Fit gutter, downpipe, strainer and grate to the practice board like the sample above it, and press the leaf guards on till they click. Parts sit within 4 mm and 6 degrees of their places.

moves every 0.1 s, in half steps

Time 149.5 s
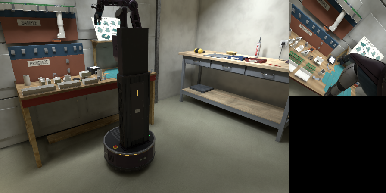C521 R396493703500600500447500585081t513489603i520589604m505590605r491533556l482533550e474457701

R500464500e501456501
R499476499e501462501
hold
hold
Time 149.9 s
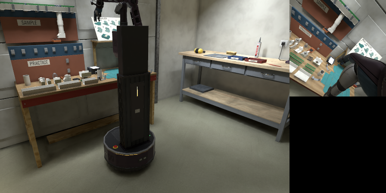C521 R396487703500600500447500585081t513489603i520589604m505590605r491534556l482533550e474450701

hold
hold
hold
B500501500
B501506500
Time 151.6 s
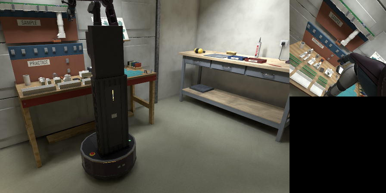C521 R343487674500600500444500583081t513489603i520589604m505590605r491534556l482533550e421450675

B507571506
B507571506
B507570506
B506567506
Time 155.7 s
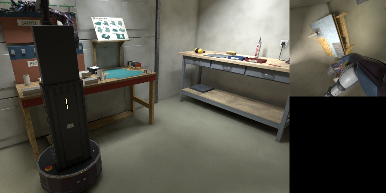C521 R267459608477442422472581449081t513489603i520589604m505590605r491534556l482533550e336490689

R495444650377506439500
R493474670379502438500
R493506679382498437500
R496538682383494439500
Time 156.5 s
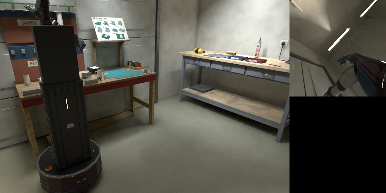C521 R265471681412464532494443418081t513489603i520589604m505590605r491534556l482533550e353543701

R522678643396506437500
R535726662399526421500
R563748658404538415500
R597746629410544417500
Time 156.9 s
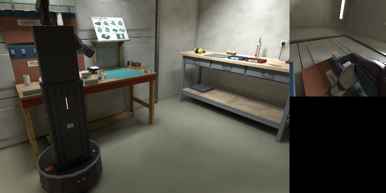C521 R273518714420541544447418479081t513489603i520589604m505590605r491534556l482533550e375556697

R619718589421544427500
R631692560428544433500
R634658536438542440500e579478474
R631630518446538446500e568476475
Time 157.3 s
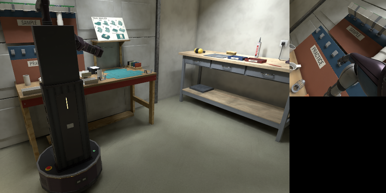C521 R301561729464590526417456536081t513489603i520589604m505590605r491534556l482533550e396554691

R616598505456534456500e554476478
R602574497464530462500e542476483
R582554492473524468500e530480487
R558534492482516478500e519486490
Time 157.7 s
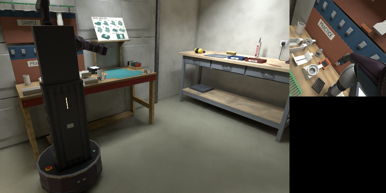C521 R324579728494600505421492561081t513489603i520589604m505590605r491534556l482533550e406549687

R534518495489510488500e514490494
R513508498495504493500
R501500499
hold
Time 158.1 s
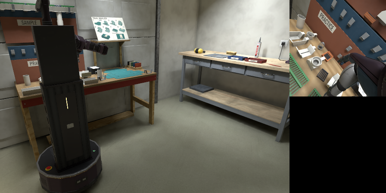C521 R329581728500600500423500564081t513489603i520589604m505590605r491534556l482533550e407548686

hold
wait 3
R497498497
hold
hold
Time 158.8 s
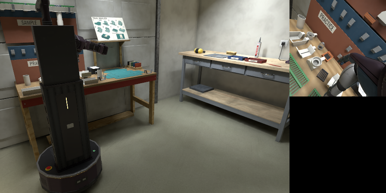C521 R328581728500600500423500564081t513489603i520589604m505590605r491534556l482533550e407548686

hold
R492522506t500505501i500492501m500495500
R485546516
R477568525m500495500
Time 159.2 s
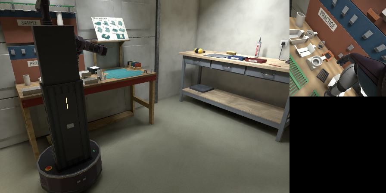C521 R326587730500600500423500564077t513494604i520581605m505585605r491534556l482533550e405551686

R475578531t500505500i500498500m500495500
R474588533t500506501i500498500m500498500
R474588533t500519502i500491501m500492500r500500498l500500499
R475586531t500501500i500501500m500498500r500500499l500500501
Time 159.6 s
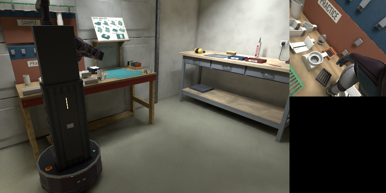C521 R321606737500600499423501564060t513505606i520576606m505579605r492534555l482533549e396561687

R475584528503502500500i500502500r500500501l500500501
R480576522m500502500r500500501
R487566515
R493546507t500498500
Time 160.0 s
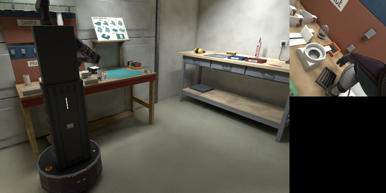C521 R318620742500600500424500564069t513499605i520580606m505580605r492534556l482533550e388568686

R499528501
R500516497
R500508497
hold
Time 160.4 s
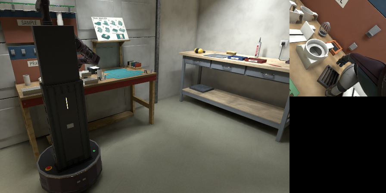C521 R317624742500600500424500565070t513498605i520580606m505580605r492534556l482533550e386570685

hold
hold
R500508500
R500518500
R499524499
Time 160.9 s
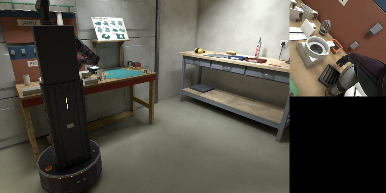C521 R318626742500600500424500565070t513498605i520580606m505580605r492534556l482533550e385571685

R499526499
R499522499
R499514499
R500506497
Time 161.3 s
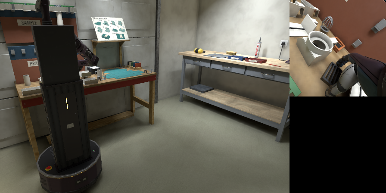C521 R317631742500600500424500565070t513498605i520580606m505580605r492534556l482533550e384573684

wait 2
R499498499
Rt500504500i500496500m500495500
hold
Rm500495500
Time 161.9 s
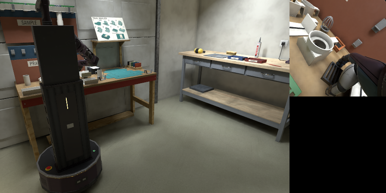C521 R317631742500600500424500565064t513501605i520577606m505577605r492534556l482533550e384573684

Rt500503500i500496500m500495500
Rt500503500m500495500
Rt500503500i500496500m500495500
Rt500503500i500496500m500495500
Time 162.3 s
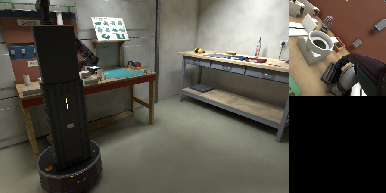C521 R317631742500600500424500565056t513504605i520573606m505571605r492534556l482533550e384573684

Rt500503500i500496500m500495500
Rt500499500i500496500m500501500
Ri500496500m500501500
Rt500503500i500500499m500498500
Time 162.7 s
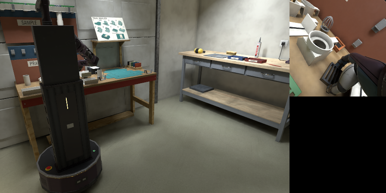C521 R317631742500600500424500565055t513503605i520570606m505571606r492534556l482533550e384573684

Rt500509500i500498500m500495499r500500498l500500498
Rt500514500i500496500m500493499l501500498
Rr500500497
R499496499t500513500i499494500m500493499l501500498
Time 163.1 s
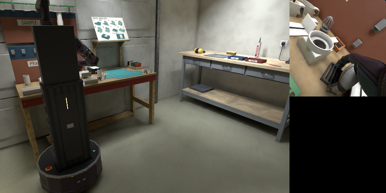C521 R317631742500600500424500565052t513505605i520570606m505569605r492534554l482533549e384573684

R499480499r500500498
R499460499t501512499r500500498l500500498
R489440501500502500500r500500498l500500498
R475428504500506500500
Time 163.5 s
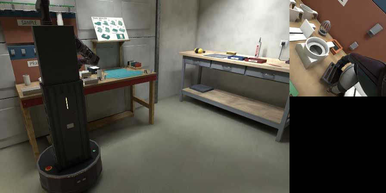C521 R317624743500600501424500565052t513505605i519570606m505569605r492534551l482533546e385571685

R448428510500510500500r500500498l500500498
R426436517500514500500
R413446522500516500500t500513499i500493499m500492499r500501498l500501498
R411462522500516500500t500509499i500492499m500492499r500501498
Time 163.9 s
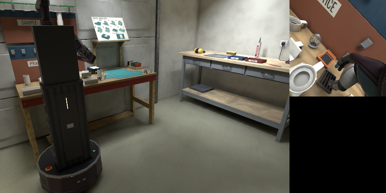C521 R305612745500600500430500571036t514516604i519564605m505563604r492534549l482533545e373568690

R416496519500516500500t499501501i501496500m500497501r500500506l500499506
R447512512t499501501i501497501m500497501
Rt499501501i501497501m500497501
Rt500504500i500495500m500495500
